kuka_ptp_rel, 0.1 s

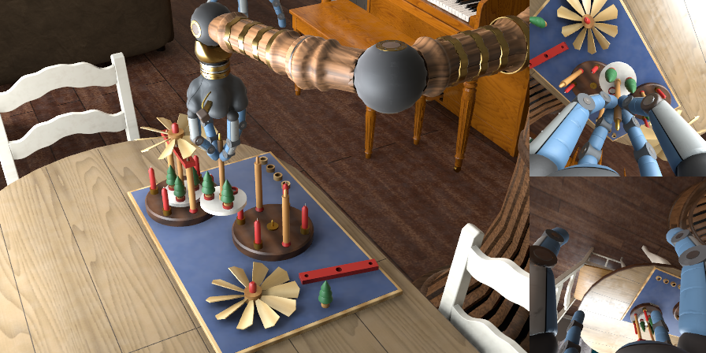R joints 67 84 -82 94 85 -99 -64, 684 -493 310, 0 0 -100, 0 100 0, 195, tips 0 -110 179, 109 0 179, 0 109 179, -109 0 179. L joints 31 91 -93 87 91 -86 -94, 762 120 275, 1 0 -100, 86 51 1, 6, tips 0 13 179, 14 0 178, 1 -12 179, -12 0 179. Torso joints 340. Camera 733 1381 1055, -4 -83 -56, -100 7 -3

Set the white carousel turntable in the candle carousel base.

L: PTP_REL {A1 0.87, A2 1.10, A3 0.96, A4 3.08, A5 1.13, A6 -0.65, A7 -1.38}
L: GRIP(0.0)
